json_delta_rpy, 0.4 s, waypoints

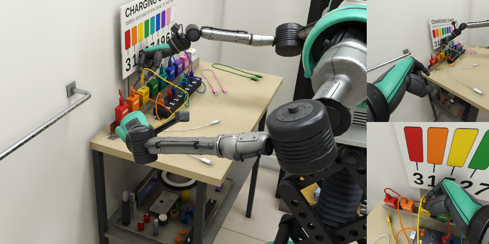R 670 -86 133, 10 58 -81, 99 -7 8, 1, tips 16 36 125, 16 58 126, 7 46 62, -10 43 55, -22 42 50. L 455 297 163, 6 -62 -78, -79 45 -42, 15, tips 15 -26 124, 15 -68 125, 6 -43 74, -10 -40 66, -21 -39 59. Base. Camera 15 1126 744, 33 -80 -50, -91 -40 4

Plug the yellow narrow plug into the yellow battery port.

{"right": {"position": {"x": -1.0, "y": -0.9, "z": -5.3}, "rotation": {"roll": 0.0, "pitch": -1.5, "yaw": 3.0}, "grip": 0.00, "thumb": {"thumb_x": -0.2, "thumb_y": 15.0, "thumb_z": -5.0}, "index": {"index_x": 3.0, "index_y": -16.0, "index_z": -6.0}, "ring": {"ring_x": -0.5, "ring_y": -0.2, "ring_z": 0.4}, "little": {"little_x": 0.3, "little_y": 0.0, "little_z": -0.1}}, "left": {"position": {"x": -0.1, "y": 0.0, "z": 0.0}, "thumb": {"thumb_x": 0.1, "thumb_y": 0.2, "thumb_z": 0.0}, "index": {"index_x": -0.7, "index_y": -0.1, "index_z": 0.2}, "middle": {"middle_x": -0.1, "middle_y": 0.1, "middle_z": -0.6}, "ring": {"ring_x": -0.1, "ring_y": 0.0, "ring_z": -0.2}, "little": {"little_x": 0.7, "little_y": 0.1, "little_z": -0.7}}, "base": {"forward": 0.0, "left": 0.2, "turn_left": 0.0}}
